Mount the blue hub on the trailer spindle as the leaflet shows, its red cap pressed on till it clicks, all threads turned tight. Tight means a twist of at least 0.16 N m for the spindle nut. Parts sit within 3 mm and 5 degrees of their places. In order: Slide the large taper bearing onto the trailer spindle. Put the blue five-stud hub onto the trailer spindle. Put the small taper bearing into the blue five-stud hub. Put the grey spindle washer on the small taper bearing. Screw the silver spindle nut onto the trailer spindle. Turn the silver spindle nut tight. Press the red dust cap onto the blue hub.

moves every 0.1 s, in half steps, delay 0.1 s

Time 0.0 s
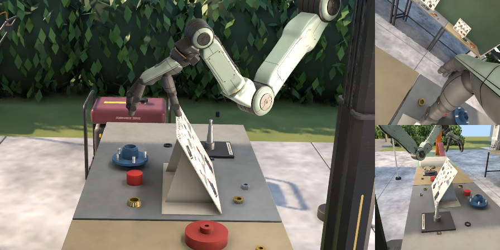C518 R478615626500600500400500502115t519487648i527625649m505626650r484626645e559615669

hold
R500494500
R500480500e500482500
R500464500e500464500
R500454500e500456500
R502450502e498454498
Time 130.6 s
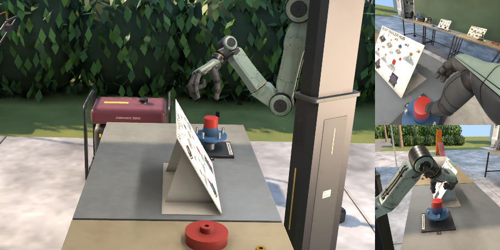C518 R523641779505589454406489468076t519509649i531604650m508604650r487550575e606656801

R493486509500508500500t500495500r500498505
R498496502
hold
hold
hold
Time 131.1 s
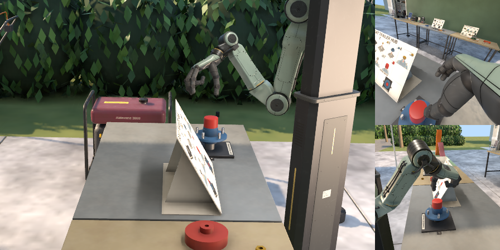C518 R522639780504589454405489471086t519504649i531608650m508608650r487548579e604656802

hold
hold
hold
hold
hold
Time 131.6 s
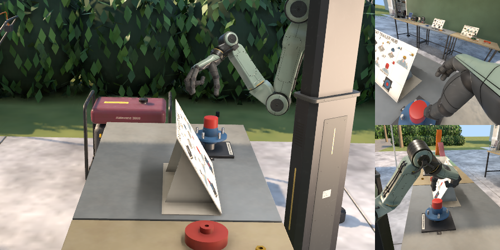C518 R522639780504589454405489471086t519504649i531608650m508608650r487548579e604656802

done
